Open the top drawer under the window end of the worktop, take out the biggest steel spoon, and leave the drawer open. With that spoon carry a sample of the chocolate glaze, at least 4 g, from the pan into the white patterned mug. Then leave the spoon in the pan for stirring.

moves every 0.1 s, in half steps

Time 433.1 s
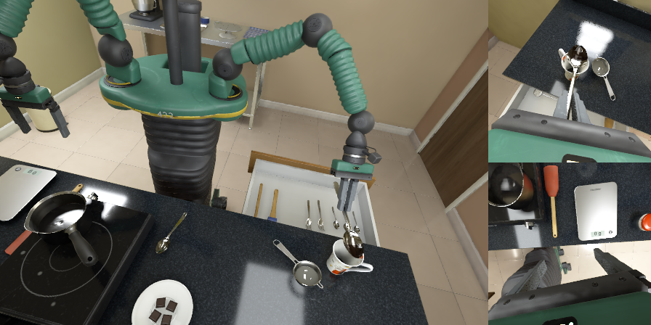C543 R359634406500600500400500504110e389513455 L597651362498585447400500503012e563550454

hold
hold
hold
hold
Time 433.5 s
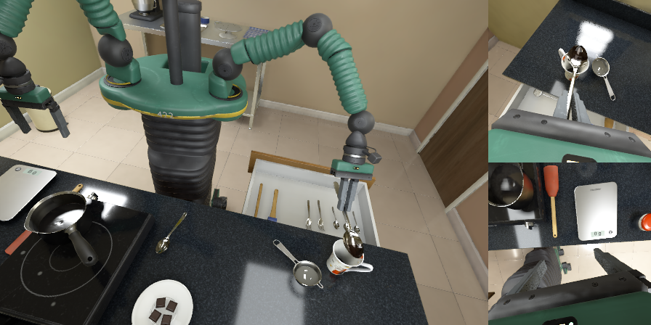C543 R359634406500600500400500504110e389513455 L597651362498585447400500503012e563550454

hold
hold
hold
hold
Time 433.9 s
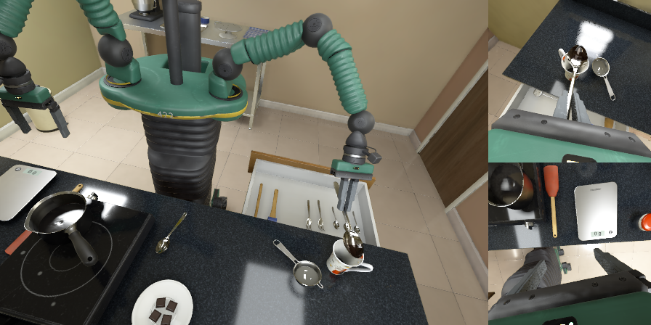C543 R359634406500600500400500504110e389513455 L597651362498585447400500503012e563550454

hold
hold
hold
hold
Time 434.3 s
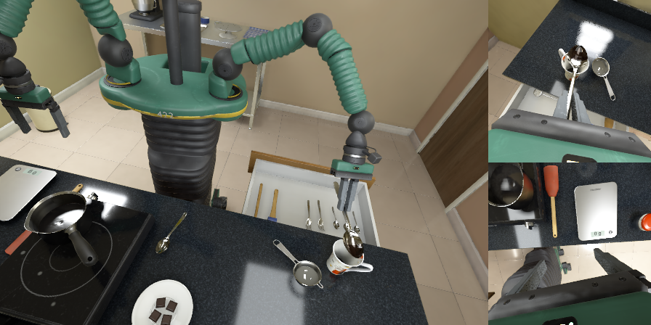C543 R359634406500600500400500504110e389513455 L597651362498585447400500503012e563550454

hold
hold
hold
hold
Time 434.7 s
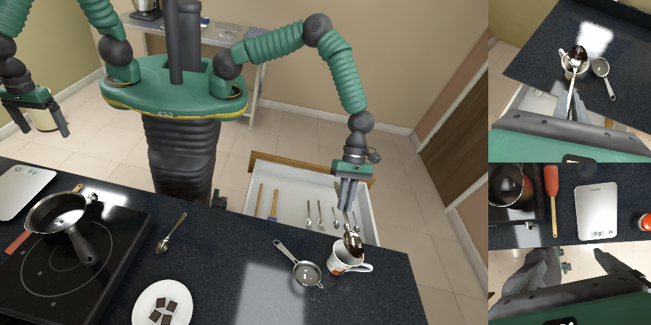C543 R359634406500600500400500504110e389513455 L597651362498585447400500503012e563550454

hold
hold
hold
L494494502
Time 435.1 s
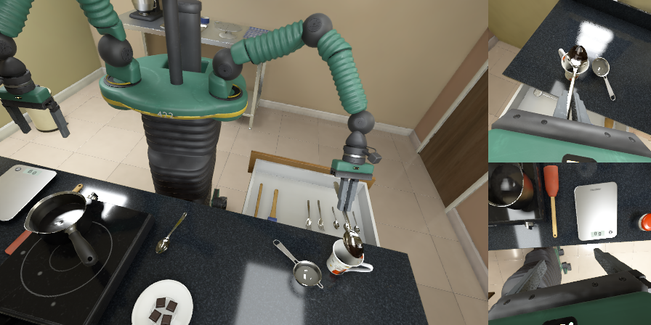C543 R359634406500600500400500504110e389513455 L597651362498585447400500503012e563550454

L488492502
L482484499500502500500
L475476497500504500500
L467466493500506500500
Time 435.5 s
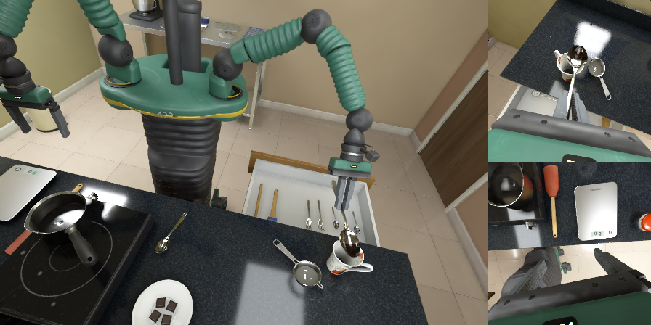C543 R359634406500600500400500504110e389513455 L593648362497585447400500505012e561547454

L461460490500508500500e488480504
L461458490500510500500e488480504
L464460490500510500500
L471468492498506501500
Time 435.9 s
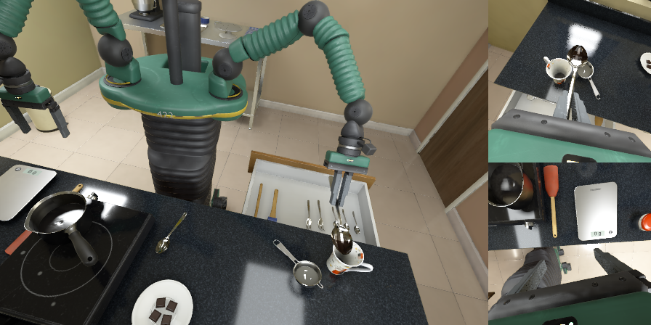C543 R359634406500600500400500504110e389513455 L586640359494585448401500512012e558542454

L481478495498504501500
hold
hold
hold
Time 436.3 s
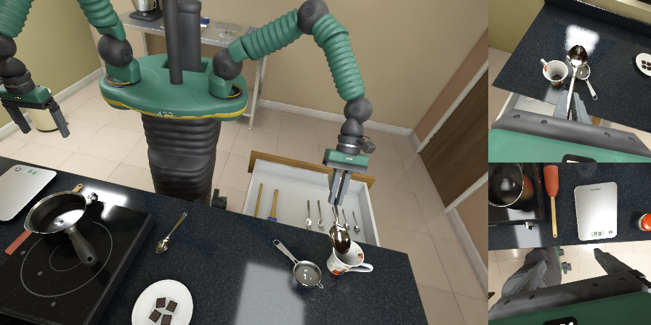C543 R359634406500600500400500504110e389513455 L584638358493585448401500513012e557541454

hold
hold
hold
hold
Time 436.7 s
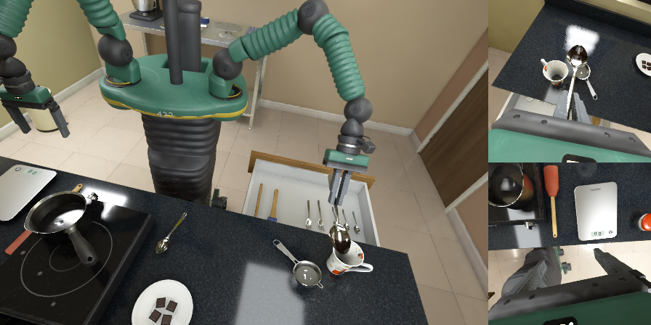C543 R359634406500600500400500504110e389513455 L585639358493585448401500513012e557541454

L485494504499502498500
L468494505499504498500
L445494508500508500500
L423496510498512501500
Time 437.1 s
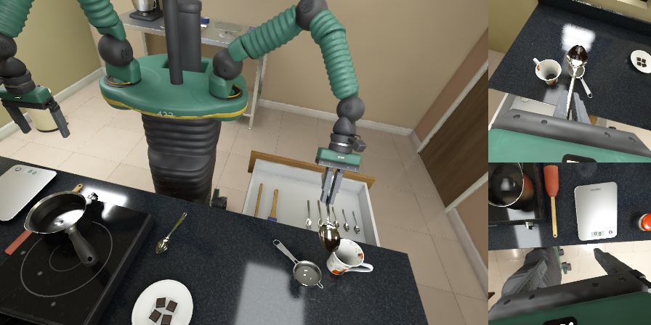C543 R359634406500600500400500504110e389513455 L579638359492585448401500516012e556538455

L411496510498516501500
L406496511500516500500e483482508
L405496509500516500500
L405496509498514501500
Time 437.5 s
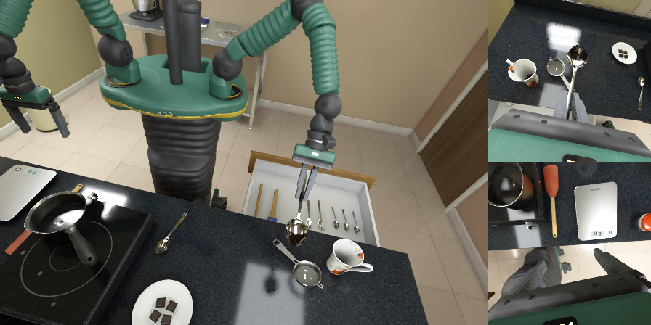C543 R359634406500600500400500504110e389513455 L560639361486585449404501526012e551534457

L405496509498516501500
L405496509498516501500
L405496506498516501500
L405496506498516501500
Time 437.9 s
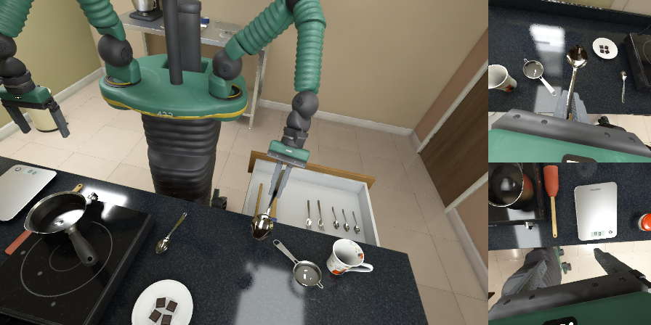C543 R359634406500600500400500504110e389513455 L537639362480584450408501538012e547530456

L405496506498516501500
L405496506500516500500
L404496505500516500500e481490479
L404496505498516501500
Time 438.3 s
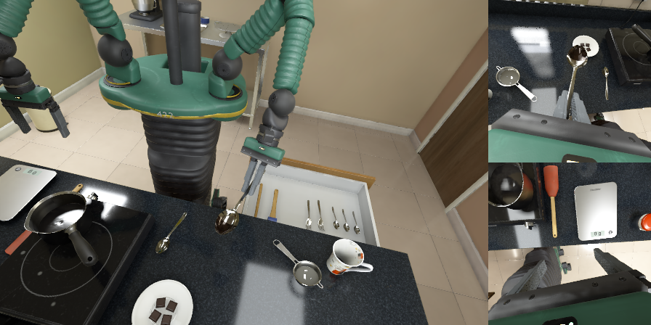C543 R359634406500600500400500504110e389513455 L517639363474584453413501549012e542527452

L406496504498516501500
L406496504500516500500
L406498504500516500500
L406498501498516501500
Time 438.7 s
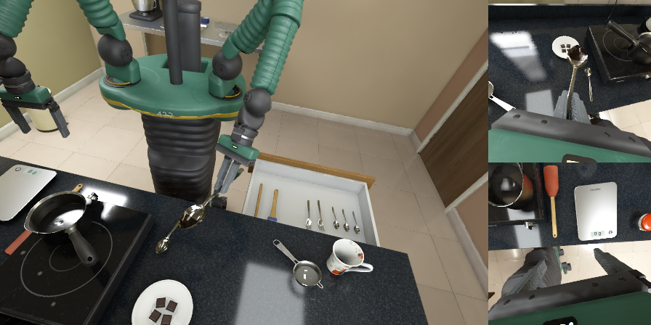C543 R359634406500600500400500504110e389513455 L497639364469584456419501559012e535524446

L406496501500518503500
L406496501500518500500
L408498500500518500500
L406498498500518500500
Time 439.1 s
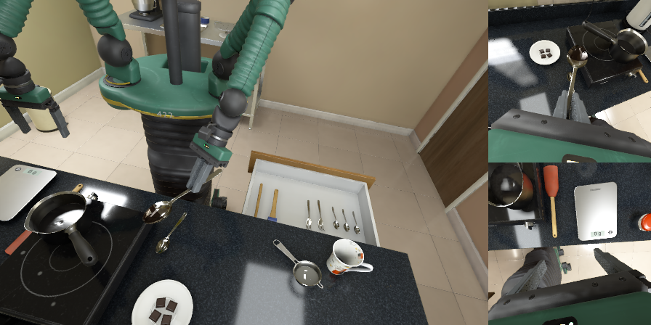C543 R359634406500600500400500504110e389513455 L478639363464584461427501569012e528523438

L405498496500518500500
L405496496500518500500
L405496496498518501500
L403498498498518501500
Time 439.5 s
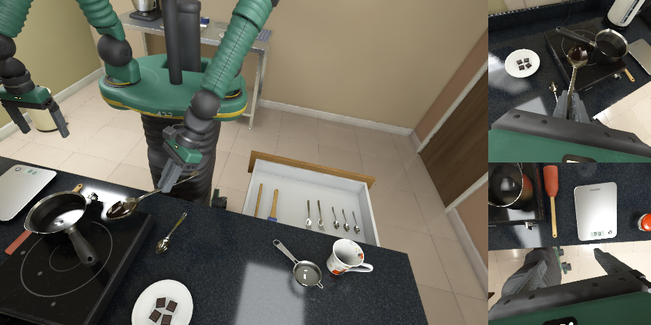C543 R359634406500600500400500504110e389513455 L457639362459585466437501578012e518524430

L404498495500518500500e455512459
L404496495500518500500
L404496495500518500500
L404498495500518500500
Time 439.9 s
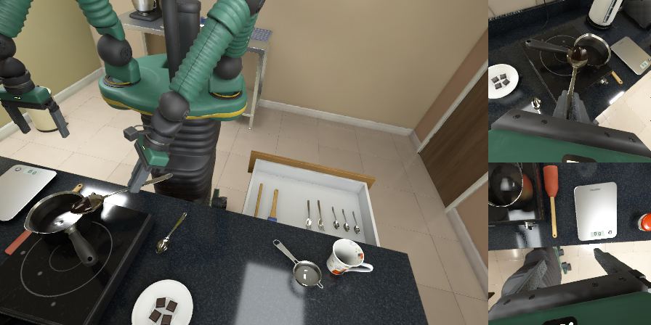C543 R359634406500600500400500504110e389513455 L436640361455585473448500586012e507527422

L405498494498518501500
L411496494498516501500
L433496497498512501500
L459496497498508501500
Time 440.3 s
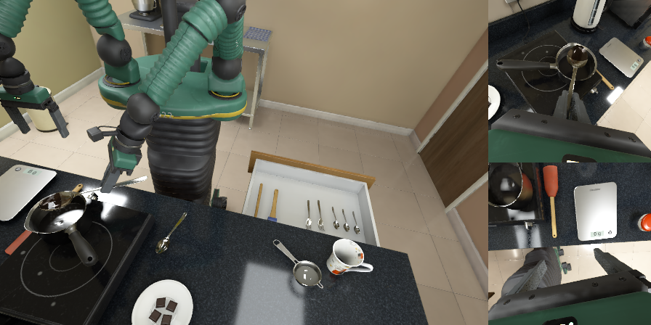C543 R359634406500600500400500504110e389513455 L419640359453585478458500591012e496531416

L483496501
hold
hold
hold
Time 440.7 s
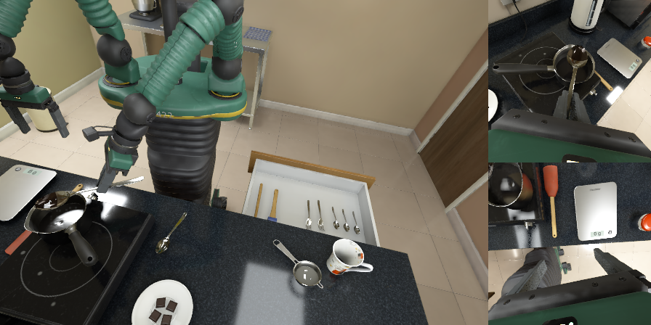C543 R359634406500600500400500504110e389513455 L418640359452585478458500591012e495531415

hold
hold
L504496502
L507496502
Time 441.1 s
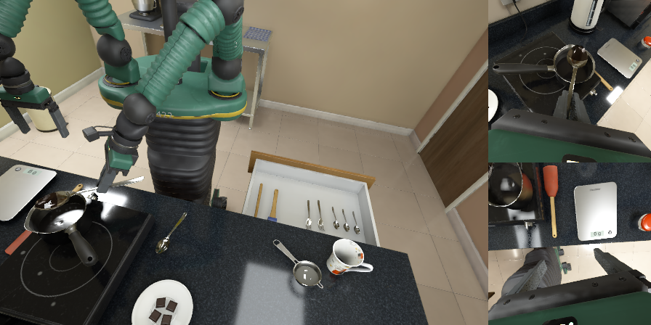C543 R359634406500600500400500504110e389513455 L418640359452585478458500591012e495531415

hold
hold
hold
hold
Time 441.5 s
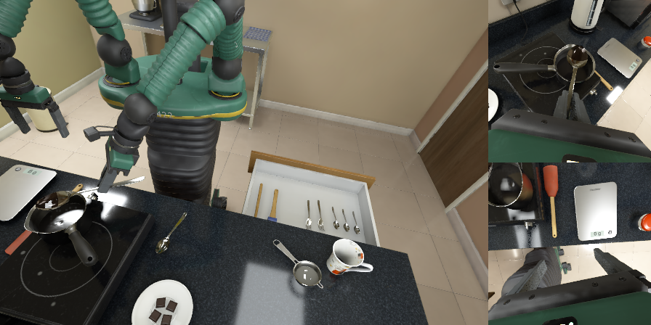C543 R359634406500600500400500504110e389513455 L419640359452585478458500591012e495531415

hold
hold
hold
L501498502502500496500
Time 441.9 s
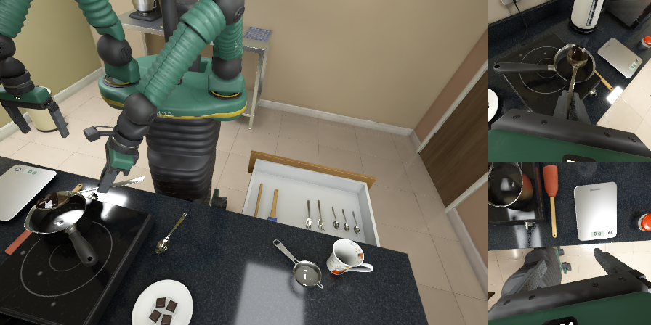C543 R359634406500600500400500504110e389513455 L419640359453585478458500591012e495531415

L498500501504500492500
L494500499508500484500
L492502496511500476500e445510498
L488502497513498472500e435520493
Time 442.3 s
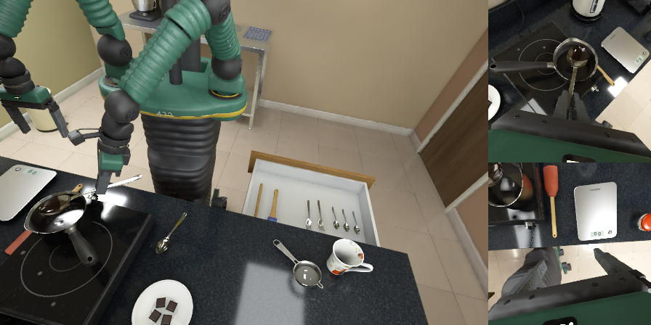C543 R359634406500600500400500504110e389513455 L417641358465593485459500591012e487532415

L486504496513498469500
L485506494512500470500
L484508492512500473500
L488514494508500484500
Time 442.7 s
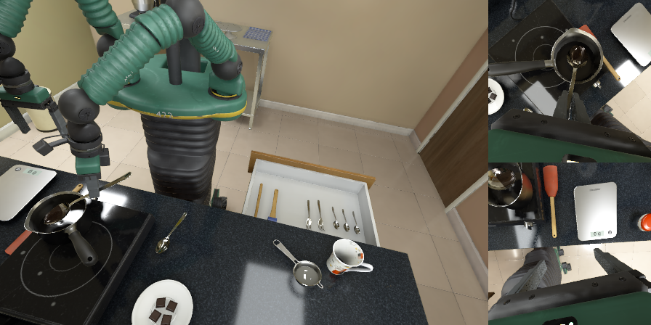C543 R359634406500600500400500504110e389513455 L413643356486599494458500591012e473540412

L493522498502500493500
L498524501
L500522503
L501514502
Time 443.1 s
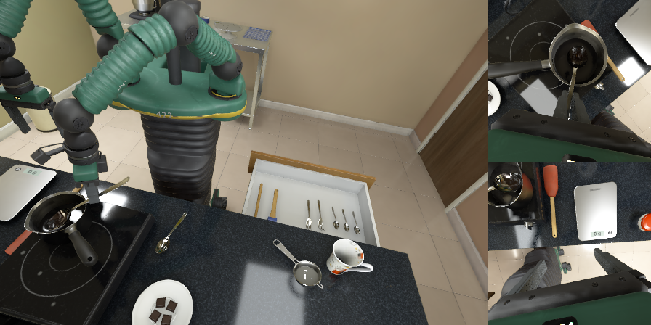C543 R359634406500600500400500504110e389513455 L412649356487599494458500591012e469544411

L501508502498500501523
L501504502
hold
hold
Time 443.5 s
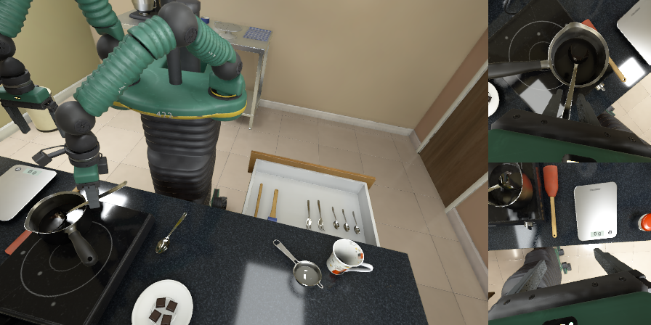C543 R359634406500600500400500504110e389513455 L412650356487599494458500591035e469544410

hold
hold
hold
L501488502
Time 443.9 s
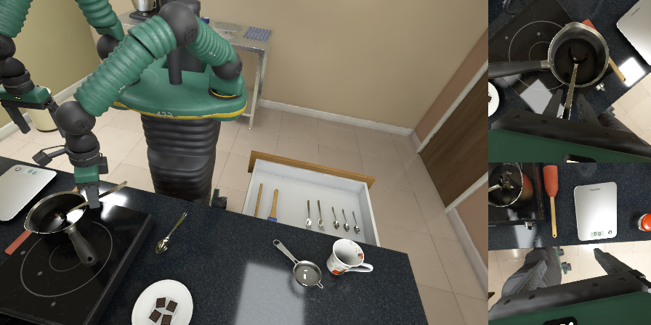C543 R359634406500600500400500504110e389513455 L412650356487599494458500591035e469544410

L501478502
L502462503
L505446503501500502512
L513436507
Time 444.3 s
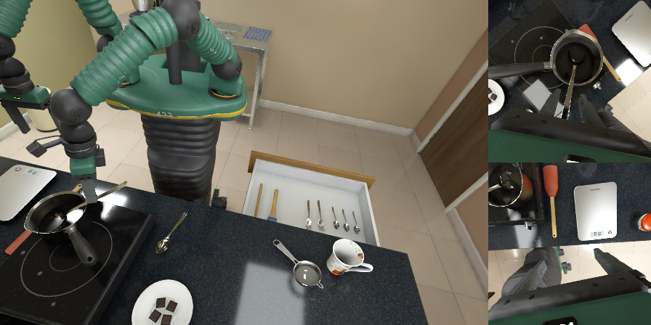C543 R359634406500600500400500504110e389513455 L412641356486599494458500591047e470541412

L524430511500500500533
L539426520
L551424526500500500540e542450533
L557426526500500500531e546454535
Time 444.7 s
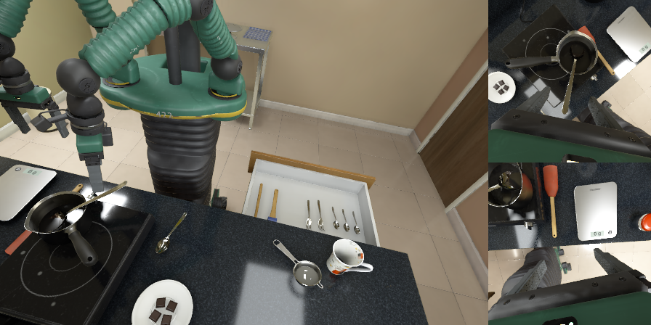C543 R359634406500600500400500504110e389513455 L421626360486599493458500591097e477531419

L556434525502500499521
L542452520
L524470514
L511484507
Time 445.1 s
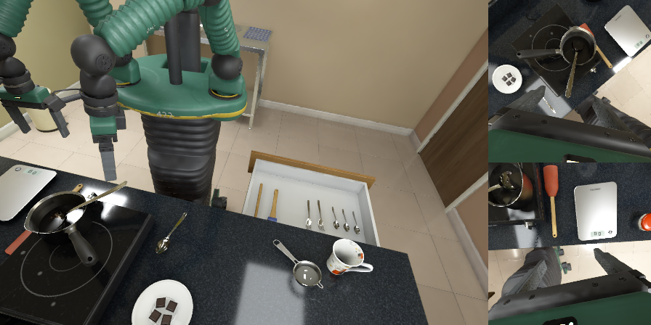C543 R359634406500600500400500504110e389513455 L428617363487599494458500591110e483525425

hold
hold
hold
hold
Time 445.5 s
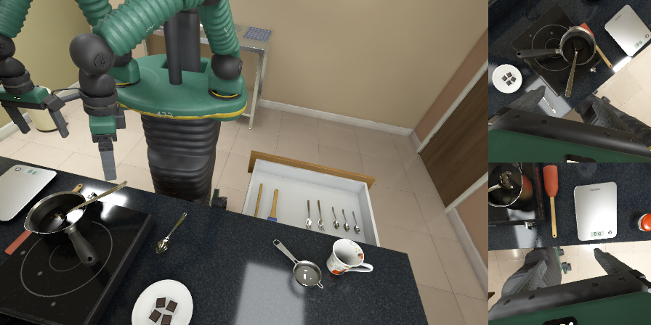C543 R359634406500600500400500504110e389513455 L428617363487599494458500591110e483525426

hold
hold
hold
hold
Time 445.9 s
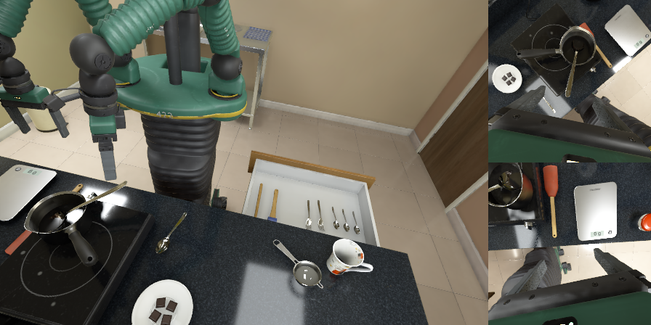C543 R359634406500600500400500504110e389513455 L428617363487599494458500591110e483525426

hold
hold
hold
hold
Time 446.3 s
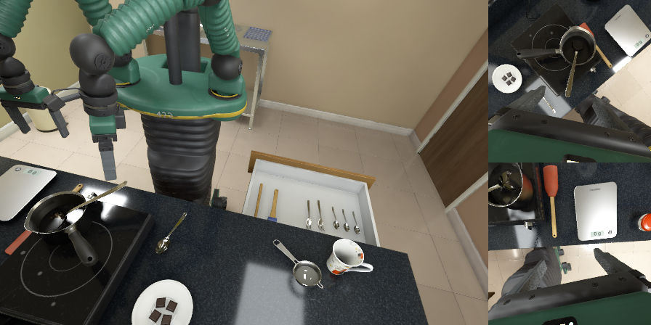C543 R359634406500600500400500504110e389513455 L428617363487599494458500591110e483525426

hold
hold
hold
hold
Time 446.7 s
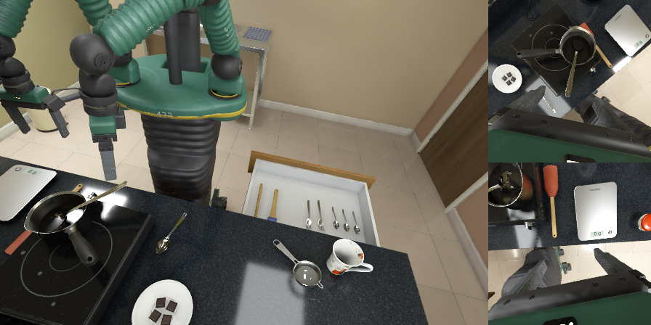C543 R359634406500600500400500504110e389513455 L428617363487599494458500591110e483525426

done
